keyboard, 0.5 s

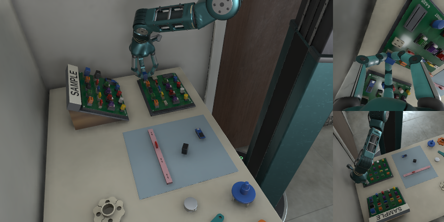R -91 561 846, 2 100 -4, 31 -4 -95, 12, tips 0 -13 151, 14 8 151, -12 7 152. Base. Camera 1370, 0 67 74, 100 0 0

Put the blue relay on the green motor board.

> a1 f5 x12 index 1 1 1
